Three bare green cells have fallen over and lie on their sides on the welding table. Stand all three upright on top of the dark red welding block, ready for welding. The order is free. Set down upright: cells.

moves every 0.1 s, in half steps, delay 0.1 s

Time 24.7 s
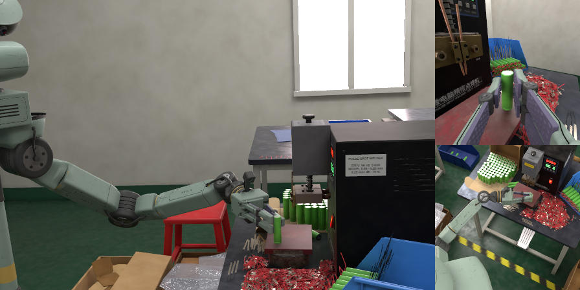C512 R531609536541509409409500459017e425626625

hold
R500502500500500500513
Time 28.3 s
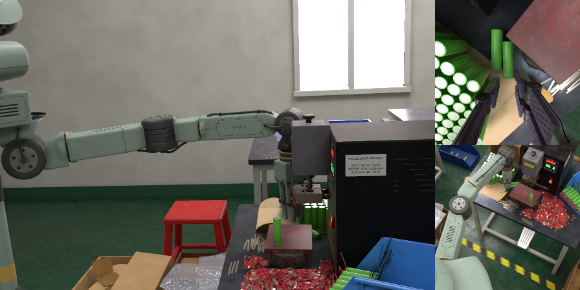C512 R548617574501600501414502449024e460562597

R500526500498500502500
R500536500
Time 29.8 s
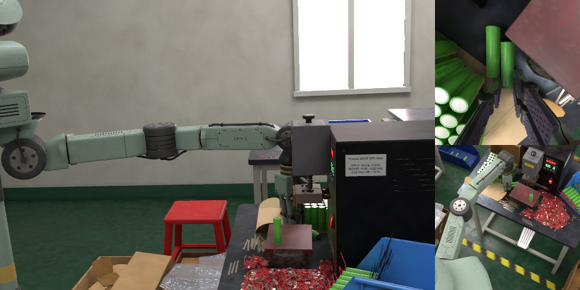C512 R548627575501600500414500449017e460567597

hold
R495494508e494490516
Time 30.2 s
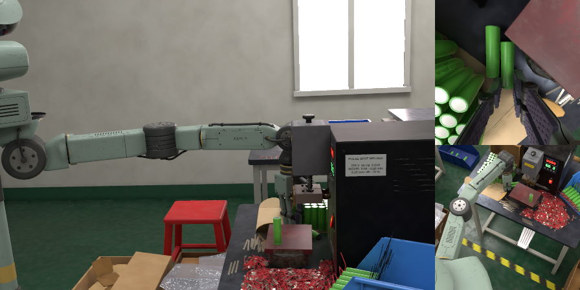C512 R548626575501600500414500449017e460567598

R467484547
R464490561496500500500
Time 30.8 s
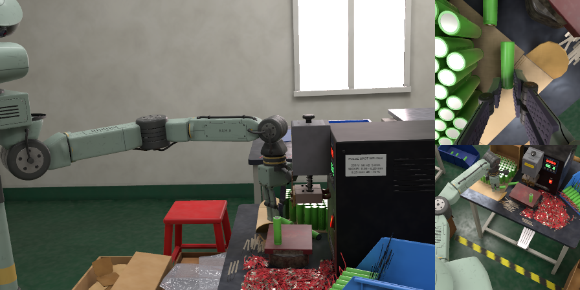C512 R538625590502600498414501449017e451566621

R492508515498500500510
R497506508
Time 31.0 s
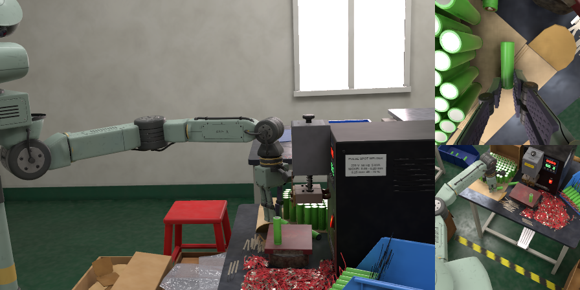C512 R537626593502600497414500448017e450567624

hold
R500500500
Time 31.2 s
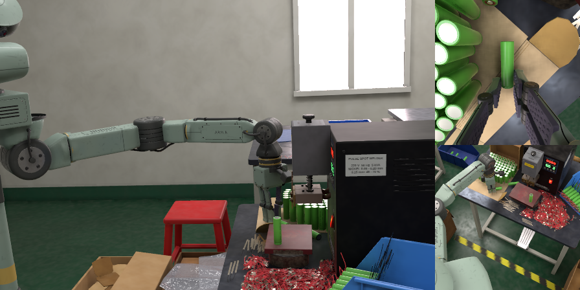C512 R536626594502600497414500448022e449567625

hold
hold
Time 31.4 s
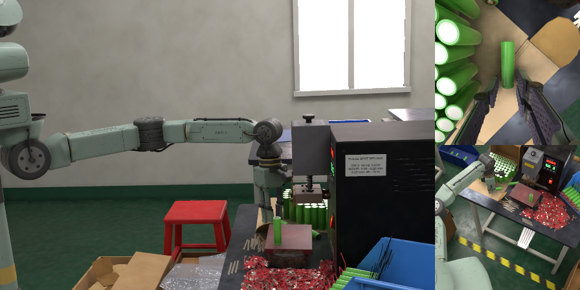C512 R536627594502600497414500448027e449567625

hold
R505500490502500500500
R510498483504500502500
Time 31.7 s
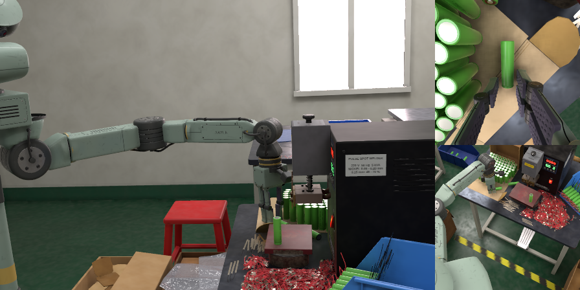C512 R536626594502600497414500448027e449567625

R517498472504500504500e525492456
R521498468504500504500e525490448
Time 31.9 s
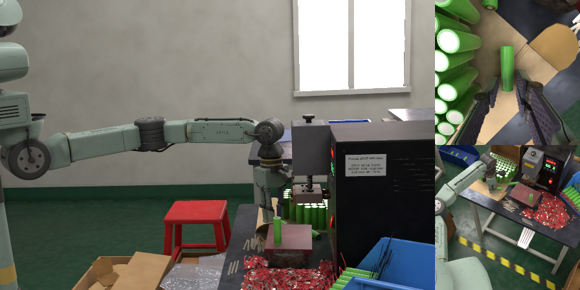C512 R537626593502600497414500448027e451567622

R519500470504500504500
R515500475504500504500
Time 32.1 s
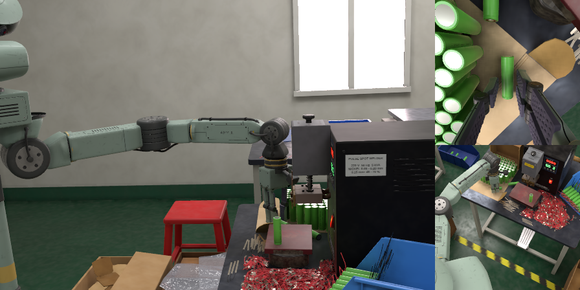C512 R539626589500600499414499448027e453566617

R512498483
R507500487502500500500
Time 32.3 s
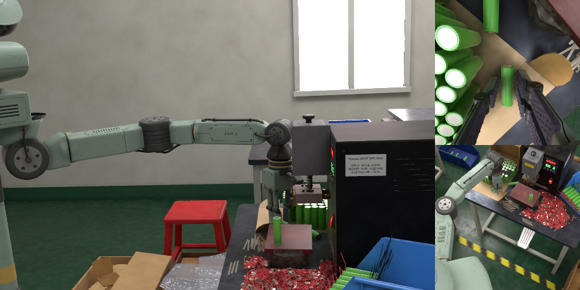C512 R541626586498600500415498448027e456566612

hold
hold
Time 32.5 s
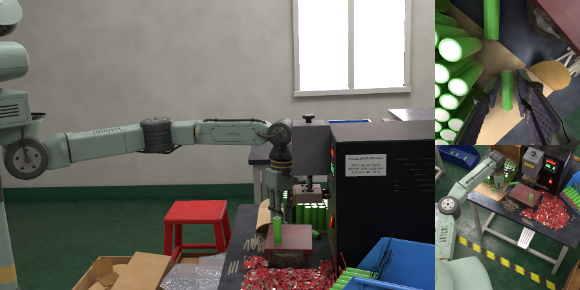C512 R542626585497600500415498448027e456566609

R502500500
R502500500500500500473
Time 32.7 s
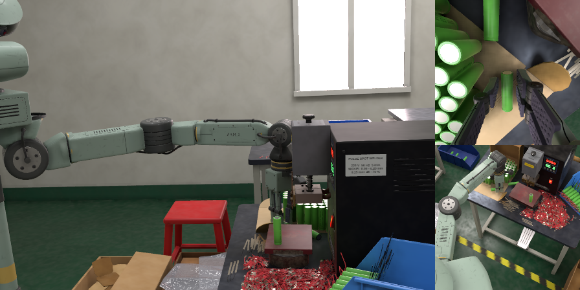C512 R542626585497600501415498448027e457566609

hold
hold
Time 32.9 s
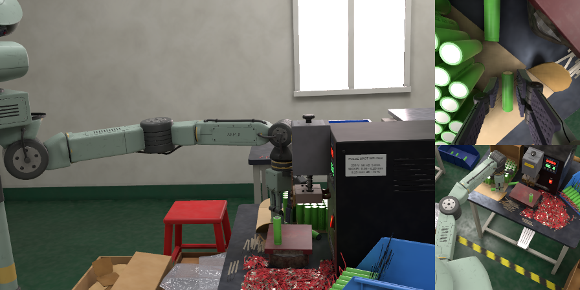C512 R542626585498600501415498448027e457566609

hold
hold
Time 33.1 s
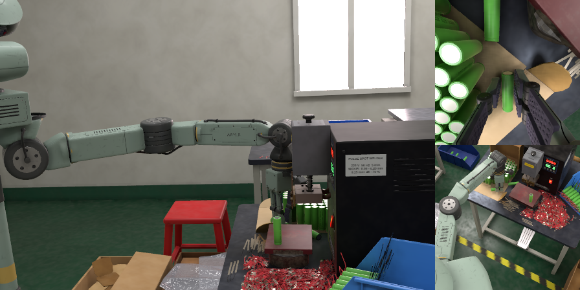C512 R542626585497600501415498448021e457566609

hold
hold
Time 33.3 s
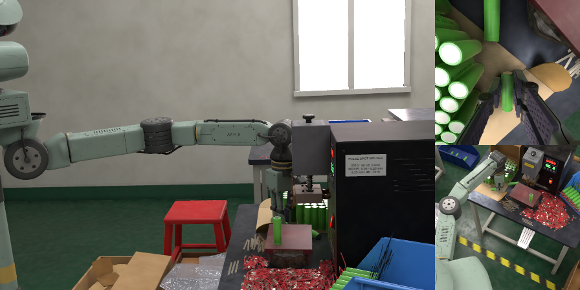C512 R542626585497600501415498448018e457566609

hold
R496492500496500498500
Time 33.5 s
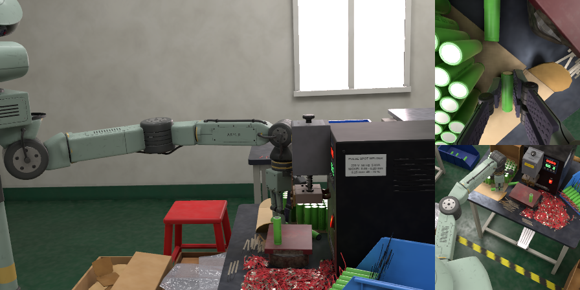C512 R542626585497600501415498448017e457566609

R492480497490500495500
R484464496481502492500
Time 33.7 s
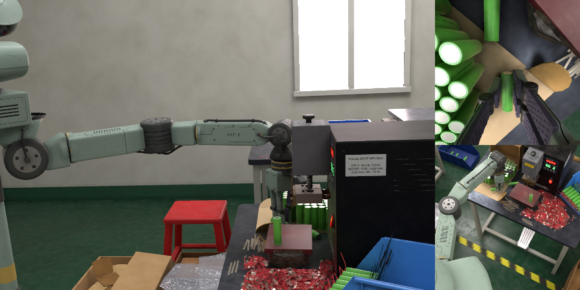C512 R542626585498600500415498448017e456566610

R481456494475502487500
R477452488471500485500
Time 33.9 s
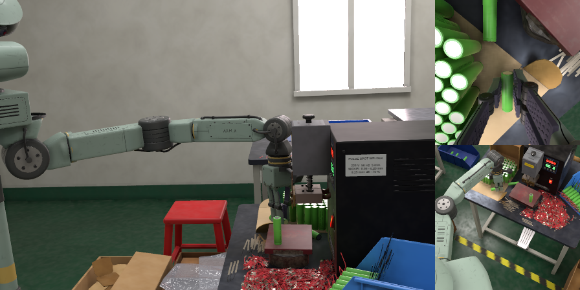C512 R540622584501600494414498449017e454565616

R476452481469500485500e456502572
R477456473468500483500e455508568
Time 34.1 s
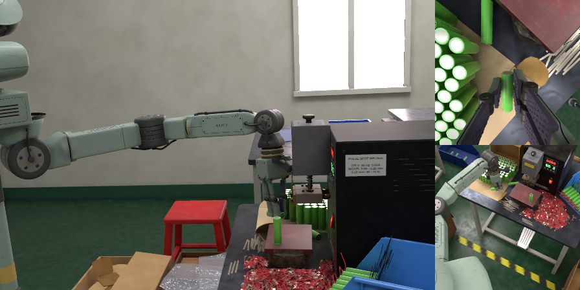C512 R538617583507598484414498449017e450565624

R479462468468500481500
R478466462468500481500
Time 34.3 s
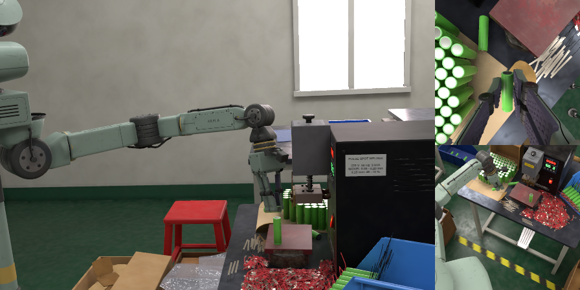C512 R536612580513595473414498449017e445566631

R480472460468500481500
R482478458468498479500
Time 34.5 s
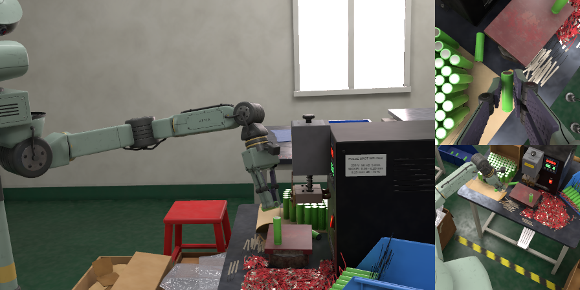C512 R533609576520590463414498449017e440569637

R482482456468498479500
R484484456470498479500e463554528
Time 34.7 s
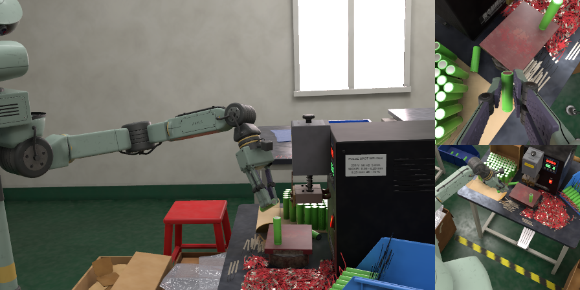C512 R531606572527584453414499449017e436574642

R488488461470498481500e466554523
R490490465470498481500e466562517
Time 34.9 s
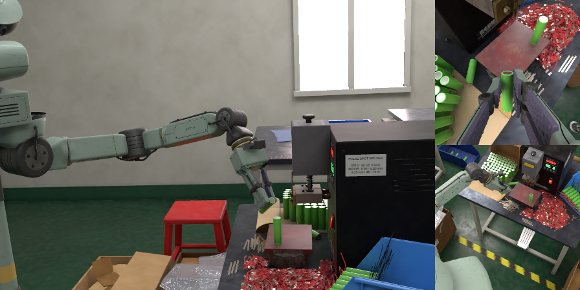C512 R530605568533578446414500448017e432580645

R494492465468498479500e469568509
R498494464468496479500
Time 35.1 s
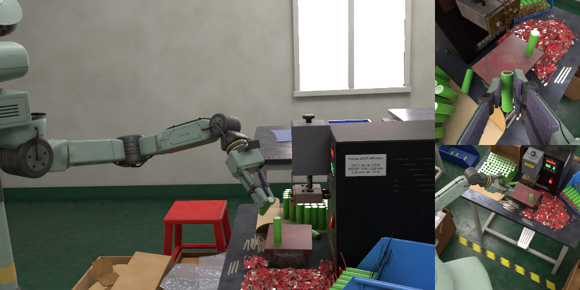C512 R529603563540567437415501447017e429586646

R499498466470496481500
R501500468470496481500
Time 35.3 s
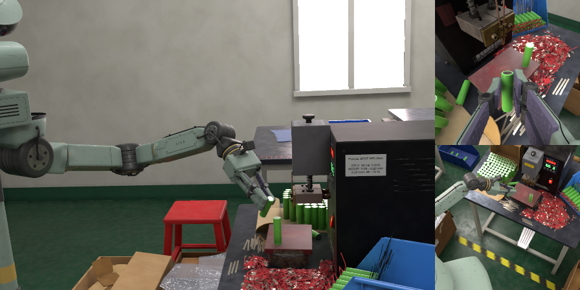C512 R528603561544558432416501446017e426593647

R505502468470498479500
R507506469470496479500
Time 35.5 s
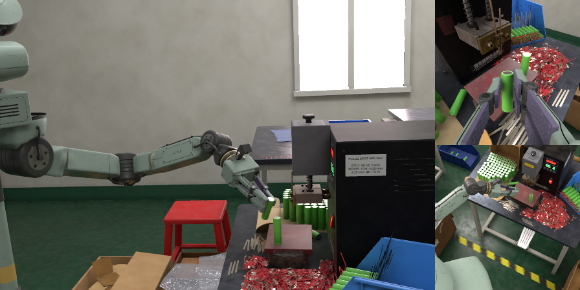C512 R528602556550544425417501445017e423601646

R509508471468496479500
R509510473470498481500
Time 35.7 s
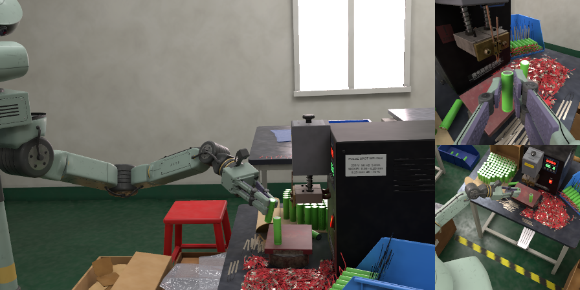C512 R529603553554532422417501444017e421610642

R511512473470498481500
R510512477476498483500e485562452
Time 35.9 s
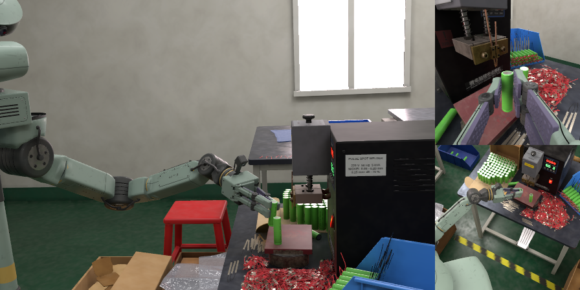C512 R530604550556519419418501443017e418619638

R508510485483498488500
R505504492490498495500
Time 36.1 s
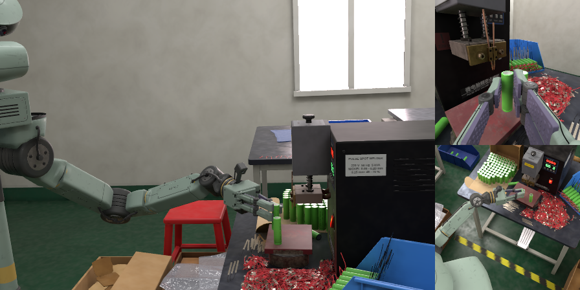C512 R531605547558507419418500442017e416627632

hold
R500500500
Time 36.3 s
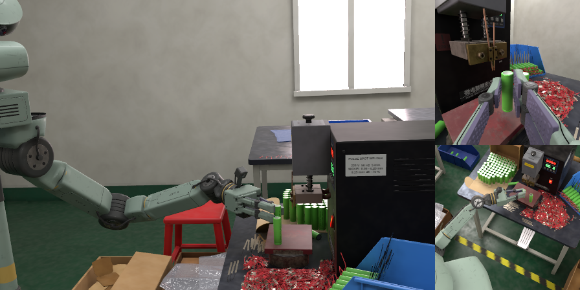C512 R532606546558502419419500442017e416629629

hold
hold
R500504500
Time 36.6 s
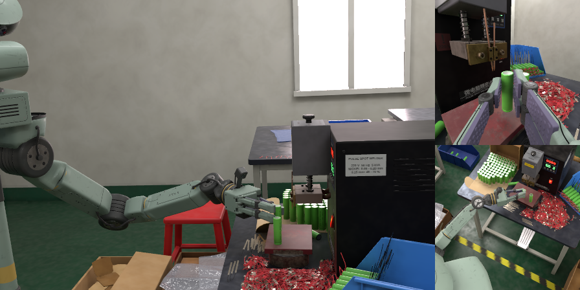C512 R532606546558502419419500441017e416629629

R500508500
R500514500500500498500
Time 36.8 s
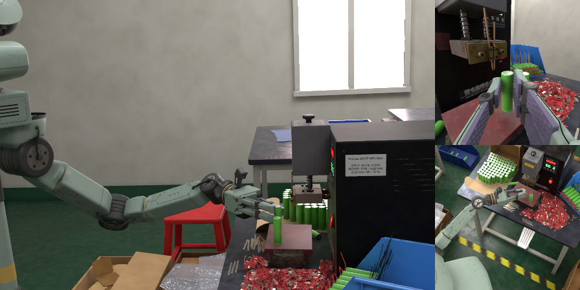C512 R532606546558502419419500442017e416630629

R500516500
R500514500
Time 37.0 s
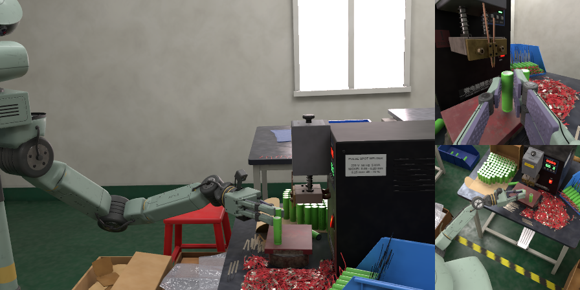C512 R532608546558502419419500442017e415631629

R500510500
hold
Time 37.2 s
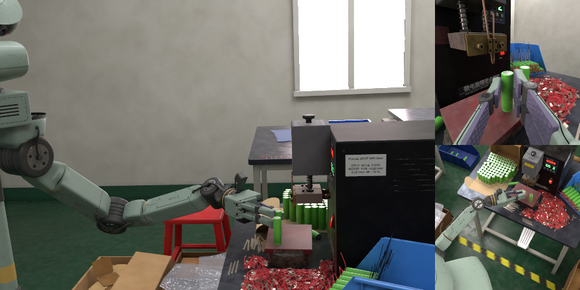C512 R532609546559502419419500441017e415632628

hold
R500502500500500500513
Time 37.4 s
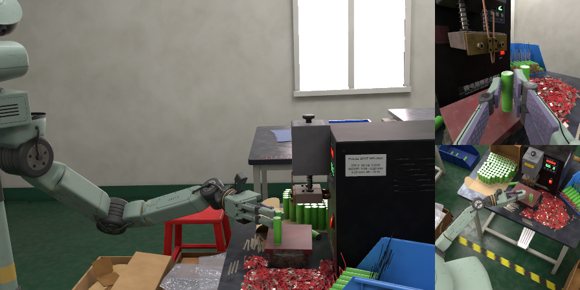C512 R532609546559502419419500441017e414632627

hold
hold
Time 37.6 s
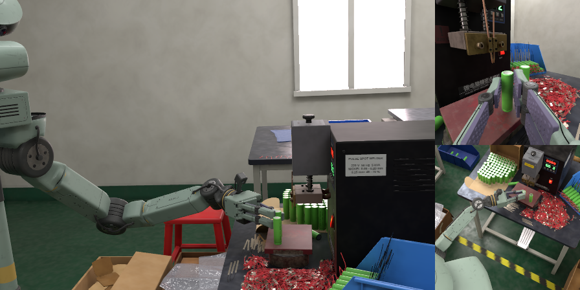C512 R532609546559501419419500441018e414632627

hold
hold
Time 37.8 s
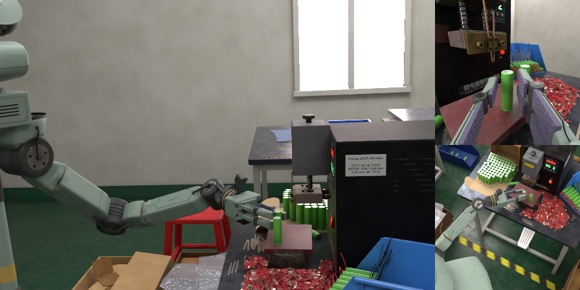C512 R532610546559501419419500441030e414632627

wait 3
R491498511506500503500
R484494522510500505500
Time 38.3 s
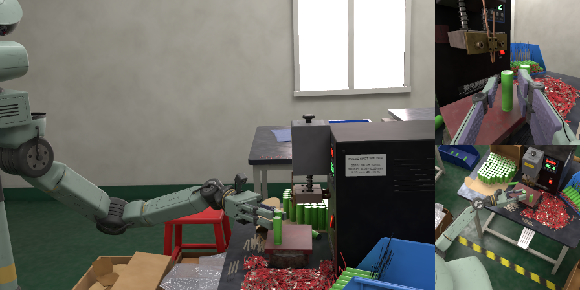C512 R532610546559502419419500441030e414632627

R478488540519500508500
R475486550527500513500
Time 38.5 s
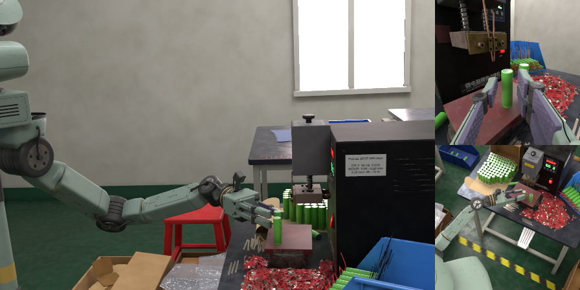C512 R530609549559505419419501441030e413630630

R485486553533498515500e507416571
R500488540532500517494
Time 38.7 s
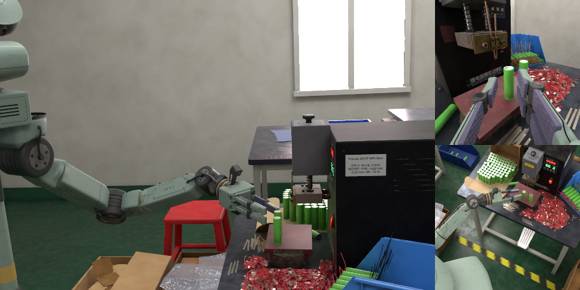C512 R527608554558515420419503441030e412625637

R515492532534500520500
R523494527534502520500
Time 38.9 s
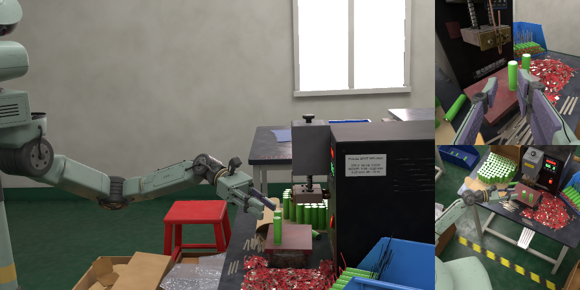C512 R527606558557528423419505442029e414615643

R530494525534502518500
R532496523535500516500
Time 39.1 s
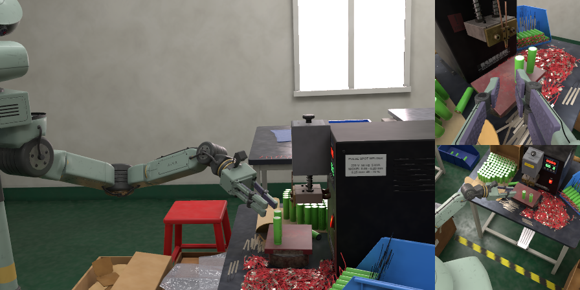C512 R530606561554542427418507443024e419606646

R534498522535500516500e553410493
R536500520535502516500e554412483
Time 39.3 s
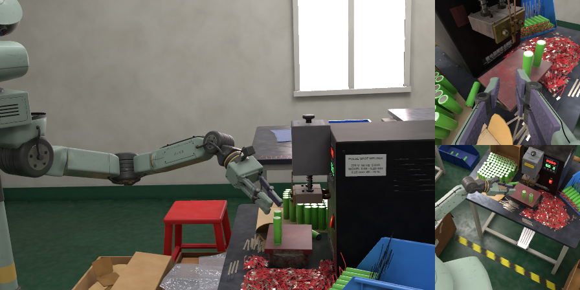C512 R532605563552551431418508444024e425597646

R538504518534502518500
R541508516534500520500
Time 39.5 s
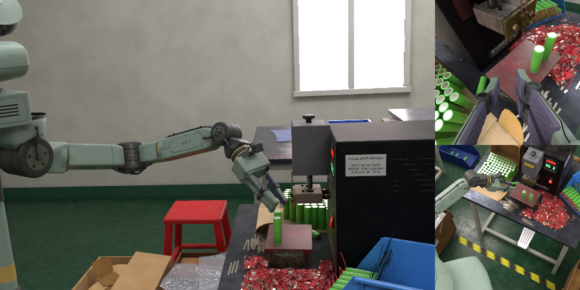C512 R536605565549562438417511445024e430587645

R543510514532500519500
R543514510534500520500
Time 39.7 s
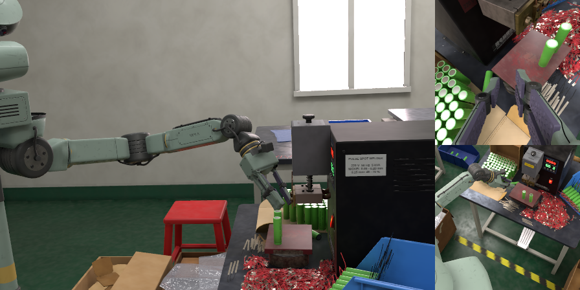C512 R541606568542574448416512448024e437580640

R541520508534500520500
R540524506532500517500
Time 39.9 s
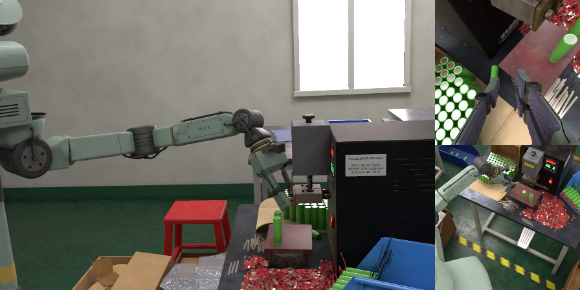C512 R546608569536583458414511450024e443573633

R538532506532500519500
R534536505532500519500
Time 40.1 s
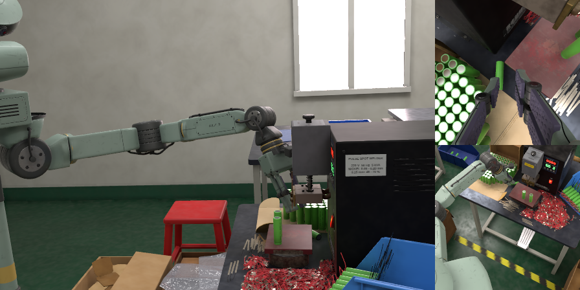C512 R550610570530590468413511451024e449569625

R524532502529500515500
R516524504521500510500
